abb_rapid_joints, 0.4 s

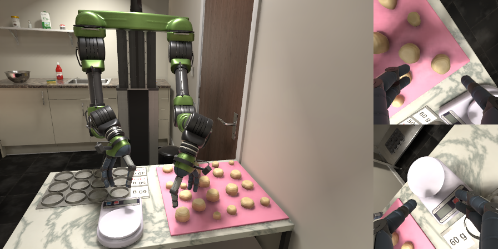R joints -11 14 105 21 -63 135, 662 -88 127, 44 -2 -90, -60 -75 -28, 66, tips 0 -42 145, 12 41 146, -12 41 146. L joints -5 36 72 25 -77 141, 718 123 94, -1 1 -100, 71 -71 -1, 87, tips 0 53 145, 12 -52 147, -12 -52 147. Torso joints 638. Base. Camera 1361 -34 563, -92 22 -32, 22 97 4
T_ROB_R: MoveAbsJ [-10.9,14.1,105.0,21.1,-62.9,135.2], vmax, fine, tool0;
T_ROB_R: g_MoveTo 65.6;
T_ROB_R: Set_thumb [0.0,-41.8,145.2];
T_ROB_R: Set_index [11.5,40.9,146.4];
T_ROB_R: Set_middle [-11.5,40.9,146.4];
T_ROB_L: MoveAbsJ [-4.8,36.1,72.2,24.9,-77.4,141.2], vmax, fine, tool0;
T_ROB_L: g_MoveTo 87.4;
T_ROB_L: Set_thumb [0.0,52.8,145.1];
T_ROB_L: Set_index [11.5,-51.7,146.6];
T_ROB_L: Set_middle [-11.5,-51.7,146.6];
Set_torso [637.7];
Set_base [0.0,0.0,0.0];

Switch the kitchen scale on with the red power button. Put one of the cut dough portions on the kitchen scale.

T_ROB_R: MoveAbsJ [-11.7,13.7,101.1,21.5,-58.2,134.1], vmax, fine, tool0;
T_ROB_R: g_MoveTo 65.7;
T_ROB_R: Set_thumb [0.0,-42.1,145.0];
T_ROB_R: Set_index [11.5,41.2,146.4];
T_ROB_R: Set_middle [-11.5,41.2,146.4];
T_ROB_L: MoveAbsJ [-5.3,37.0,65.4,25.6,-71.3,138.9], vmax, fine, tool0;
T_ROB_L: g_MoveTo 87.9;
T_ROB_L: Set_thumb [0.0,53.0,145.1];
T_ROB_L: Set_index [11.5,-52.0,146.6];
T_ROB_L: Set_middle [-11.5,-52.0,146.6];
Set_base [-0.1,0.0,0.0];
